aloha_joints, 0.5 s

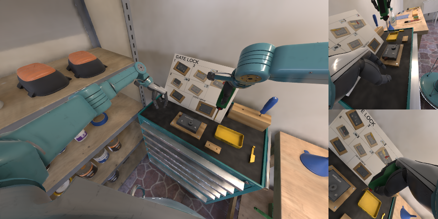R joints 116 29 -112 106 67 -76 94, 519 -129 233, 3 -3 -100, 97 -22 4, 36, tips 15 21 124, 24 72 125, 6 71 125. L joints 71 21 -59 37 104 -84 -51, 538 156 92, -39 -16 -91, -37 93 0, 13, tips 15 -27 124, 15 -66 125, 6 -44 74. Torso joints 445. Base. Camera 108 21 542, 66 18 -73, 26 -97 0
[1.237, 0.358, -1.038, 0.651, 1.816, -1.471, -0.891, 0.13, 0.015, -0.027, 0.124, 0.015, -0.066, 0.125, 0.006, -0.044, 0.074, 2.032, 0.500, -1.962, 1.853, 1.175, -1.319, 1.641, 0.37, 0.015, 0.021, 0.124, 0.024, 0.072, 0.125, 0.006, 0.071, 0.125, 0.445, 0.000, 0.000, 0.000]

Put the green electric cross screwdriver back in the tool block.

[1.237, 0.358, -1.038, 0.649, 1.816, -1.471, -0.892, 0.13, 0.015, -0.027, 0.124, 0.015, -0.066, 0.125, 0.006, -0.044, 0.074, 2.039, 0.711, -1.990, 1.630, 1.225, -1.178, 1.264, 0.22, 0.017, 0.050, 0.115, 0.022, 0.056, 0.121, 0.006, 0.056, 0.120, 0.445, 0.000, 0.000, 0.000]
